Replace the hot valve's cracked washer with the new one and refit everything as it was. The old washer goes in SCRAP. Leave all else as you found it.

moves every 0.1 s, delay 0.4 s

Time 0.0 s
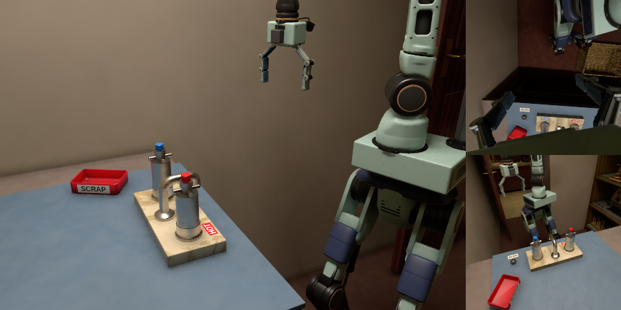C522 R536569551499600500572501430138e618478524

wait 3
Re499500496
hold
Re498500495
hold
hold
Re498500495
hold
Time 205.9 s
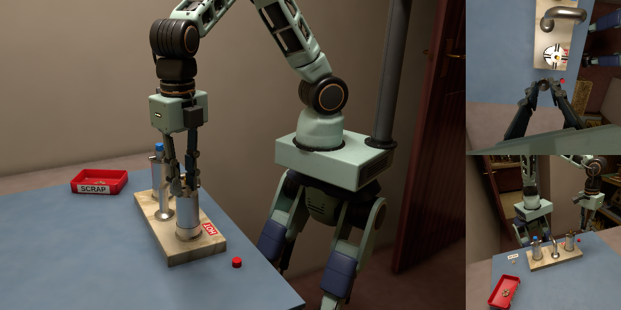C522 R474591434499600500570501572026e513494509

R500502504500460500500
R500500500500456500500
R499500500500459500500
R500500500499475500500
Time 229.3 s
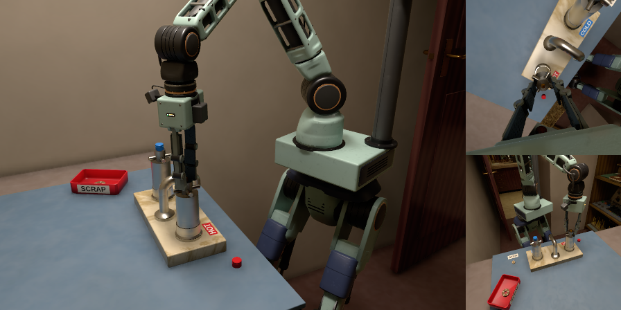C522 R473595452500600500523500597039e515491520

hold
R500500500500501500495
hold
hold
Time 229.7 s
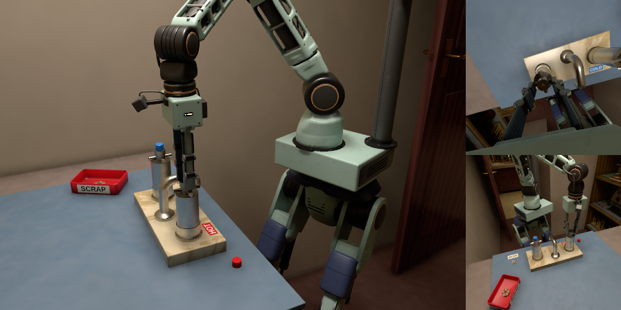C522 R472595452500600500460500592039e510494524

hold
R500500500500500500466
hold
hold
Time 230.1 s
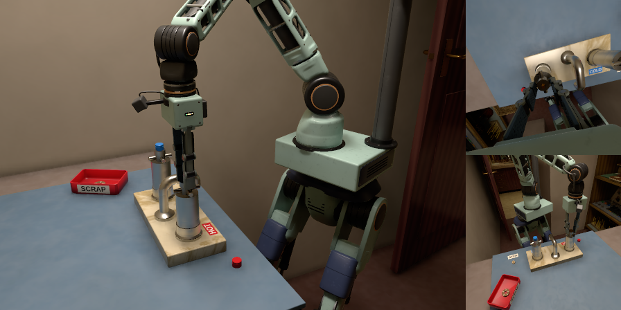C522 R472595452500600500457500590034e510494524

hold
hold
hold
R500500500500503500500
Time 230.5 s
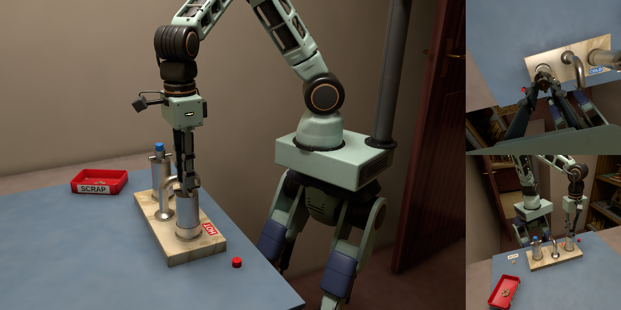C522 R472595452500600500457500590027e510494524

R500500500500522500500
R500500500500542500500
R500500500500551500500
R500500500501552500500
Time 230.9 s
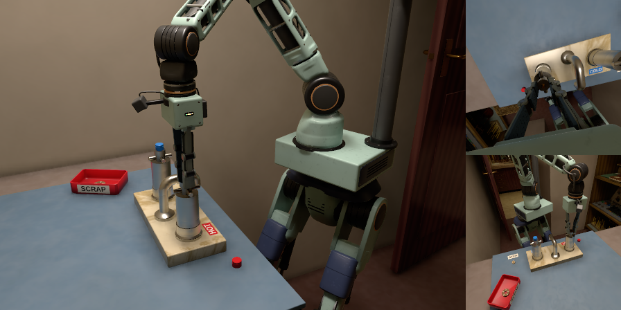C522 R472595452500600500457500590026e510494524

R500501500501552500500
R500501500501552500500
R500501500501552500500
R500501500502552500500e506498492
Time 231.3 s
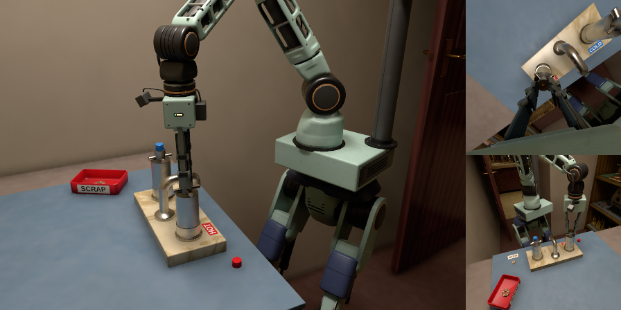C522 R472595452500600500508500600026e514491521

R500501500502552500500
R500501500501552500500
R500501500501553500500
R500501500501552500500
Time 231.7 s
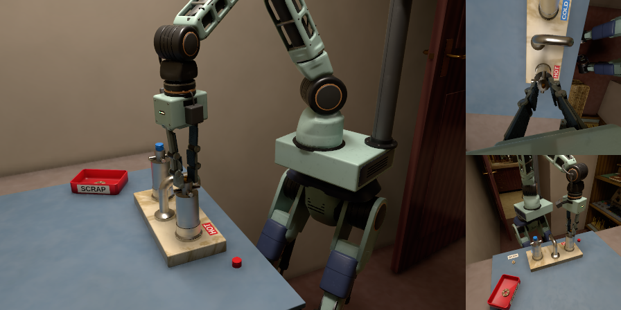C522 R472595452500600499576501564026e519489517

R500501500501553500500
R500501500501553499500
R500501500501552499500
R500501500501552500500
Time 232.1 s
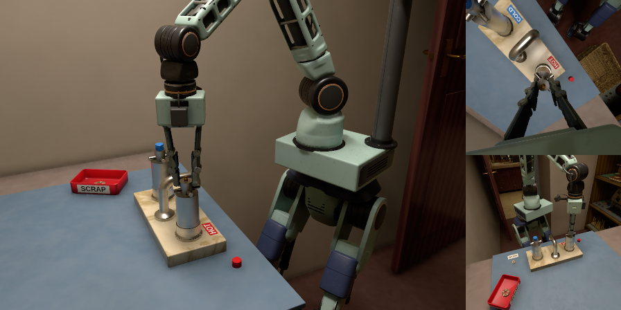C522 R472595452500600499600500491026e523488514

R500501500501552500500
R500501500501552500500e502500495
R500501500501552500500
R500501500501553500500
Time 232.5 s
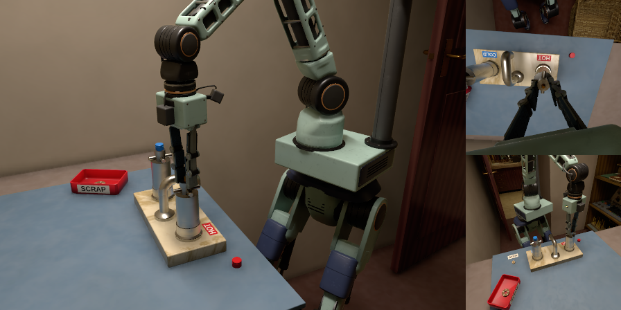C522 R472595452500600499570500429026e526487510

R500501500501553500500
R500501500501549499500
R500501500501530499500
R500501500501510499500
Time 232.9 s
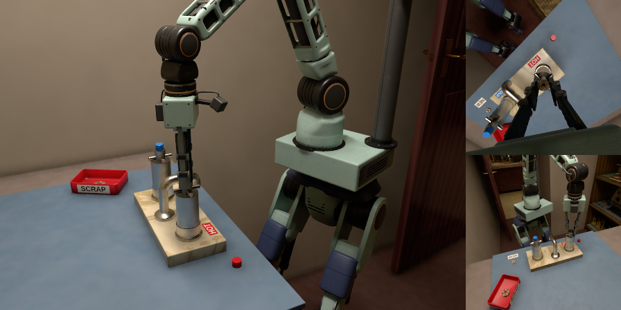C522 R473595452500600499488499401026e528487508

hold
hold
R500501500501523499500
R500501500502542499500
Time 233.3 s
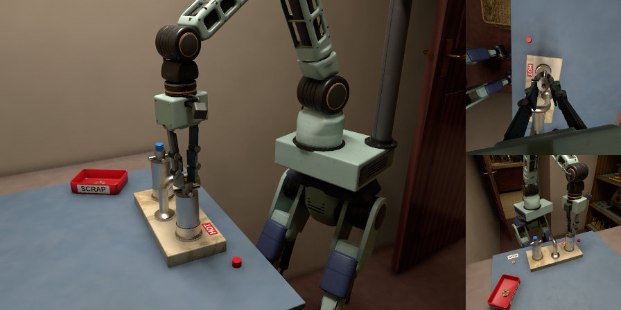C522 R473595452499600499430499428026e530486506

R500501500502531499500
R500501500501511499500
hold
hold
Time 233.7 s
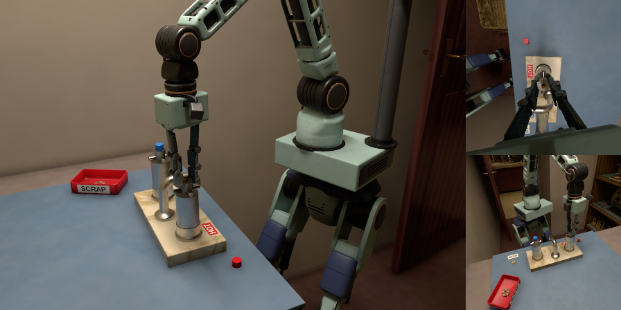C522 R472595452499600499420499440026e530486506

R500501500500524500500
R500501500501543500500
R500501500501532500500
hold
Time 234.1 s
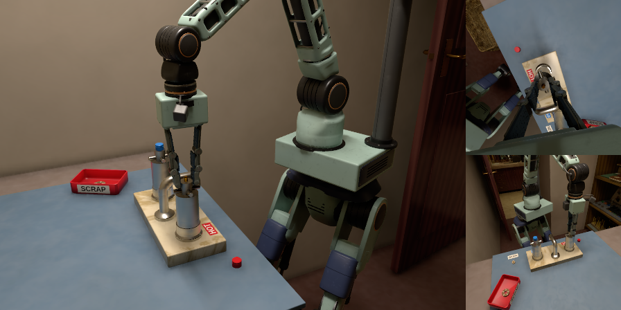C522 R472595452499600500407499464026e531486505

R500501500500503500500
hold
R500501500500502500513
hold
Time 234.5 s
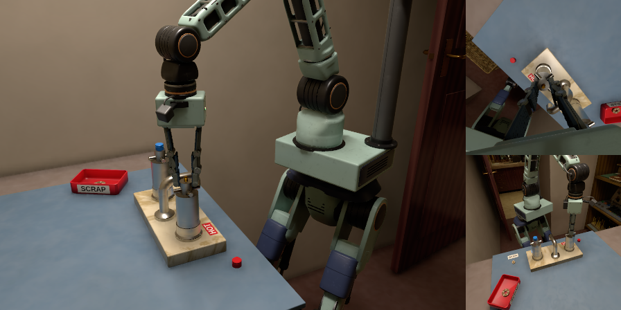C522 R472595452500600500400500502026e532486503

hold
hold
R500498500
R500489500
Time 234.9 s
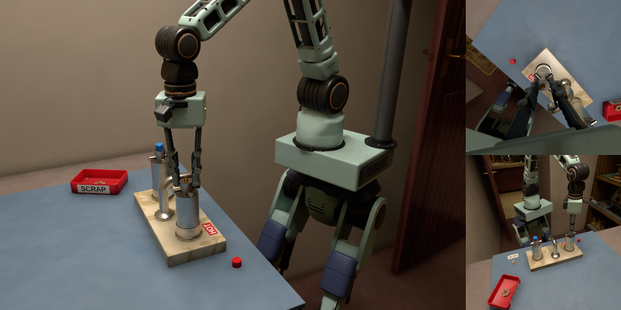C522 R473595452500600500400500504031e532486503

R502480498500499500496
R512481492500497500500
R522489485500495500500
R531503479500495500500
